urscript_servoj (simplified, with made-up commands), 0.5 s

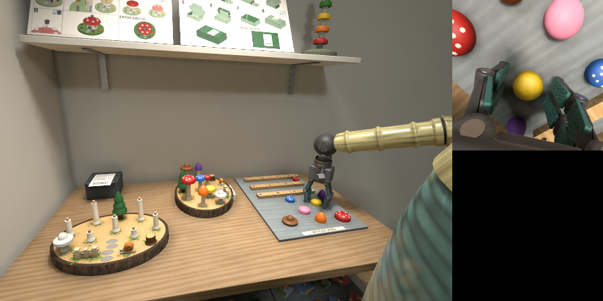R joints 117 65 50 102 -82 -73 -84, 707 -468 29, 0 0 -100, 90 44 0, 64. Torso joints 598. Base. Camera 99 239 480, 86 -42 -29, -42 -90 4
servoj([2.0401, 1.1373, 0.8754, 1.7887, -1.4381, -1.2777, -1.4620])
rq_move(110)
set_torso([0.598])
set_base([0.000, 0.000, 0.0000])

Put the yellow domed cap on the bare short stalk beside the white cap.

servoj([2.0404, 1.1372, 0.8748, 1.7880, -1.4356, -1.2765, -1.4634])
rq_move(183)
set_base([0.000, 0.000, -0.0001])
